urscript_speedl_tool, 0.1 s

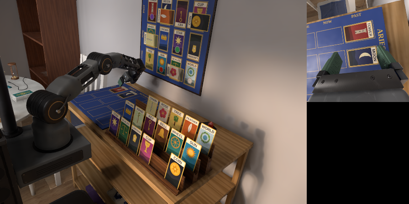R -146 536 1391, -43 76 48, 75 1 66, 94. Base. Camera 635, 3 44 90, 100 -6 0

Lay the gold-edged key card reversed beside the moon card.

speedl(in_tool([-0.001, 0.006, -0.001, 0.00, 0.00, 0.00]), a=5)
rq_move(0)
set_base([0.000, 0.000, 0.00])
